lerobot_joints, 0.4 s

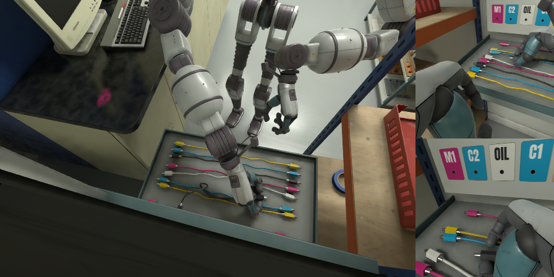R joints 71 1 -91 52 76 -21 42, 754 313 806, -21 57 -79, 94 33 -1, 13, tips 24 35 133, 25 83 135, 8 55 93. L joints 7 45 -35 129 -10 -83 115, 494 240 843, 38 -26 -89, -57 -82 -1, 17, tips 24 -32 133, 25 -84 135, 9 -55 93. Torso joints 554. Base. Camera 947 270 1539, -38 -28 -88, -48 88 -7
{"right_j1.pos": 70.6, "right_j2.pos": 1.2, "right_j3.pos": -91.3, "right_j4.pos": 51.7, "right_j5.pos": 75.5, "right_j6.pos": -20.7, "right_j7.pos": 41.9, "right_grip.pos": 11, "right_thumb_x.pos": 23.7, "right_thumb_y.pos": 35.2, "right_thumb_z.pos": 132.9, "right_index_x.pos": 25.5, "right_index_y.pos": 83.2, "right_index_z.pos": 135.4, "right_middle_x.pos": 8.4, "right_middle_y.pos": 54.6, "right_middle_z.pos": 92.9, "left_j1.pos": 7.3, "left_j2.pos": 45.1, "left_j3.pos": -34.6, "left_j4.pos": 129.4, "left_j5.pos": -9.5, "left_j6.pos": -83.1, "left_j7.pos": 114.6, "left_grip.pos": 14, "left_thumb_x.pos": 24.4, "left_thumb_y.pos": -31.8, "left_thumb_z.pos": 133.0, "left_index_x.pos": 25.4, "left_index_y.pos": -84.0, "left_index_z.pos": 135.2, "left_middle_x.pos": 8.7, "left_middle_y.pos": -54.5, "left_middle_z.pos": 93.2, "t1.pos": 554.0, "forward.pos": 0.0, "left.pos": 0.0, "turn_left.pos": 0.0}

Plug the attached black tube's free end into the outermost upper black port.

{"right_j1.pos": 71.8, "right_j2.pos": 3.8, "right_j3.pos": -91.0, "right_j4.pos": 54.9, "right_j5.pos": 75.7, "right_j6.pos": -22.8, "right_j7.pos": 41.0, "right_grip.pos": 11, "right_thumb_x.pos": 23.8, "right_thumb_y.pos": 34.9, "right_thumb_z.pos": 132.7, "right_index_x.pos": 25.2, "right_index_y.pos": 81.7, "right_index_z.pos": 135.1, "right_middle_x.pos": 8.4, "right_middle_y.pos": 54.7, "right_middle_z.pos": 93.1, "left_j1.pos": 7.3, "left_j2.pos": 45.1, "left_j3.pos": -34.6, "left_j4.pos": 129.4, "left_j5.pos": -9.5, "left_j6.pos": -83.0, "left_j7.pos": 114.6, "left_grip.pos": 14, "left_thumb_x.pos": 24.5, "left_thumb_y.pos": -32.0, "left_thumb_z.pos": 132.9, "left_index_x.pos": 25.4, "left_index_y.pos": -83.9, "left_index_z.pos": 135.3, "left_middle_x.pos": 8.7, "left_middle_y.pos": -54.6, "left_middle_z.pos": 93.4, "t1.pos": 554.2, "forward.pos": 0.1, "left.pos": 0.0, "turn_left.pos": 0.0}
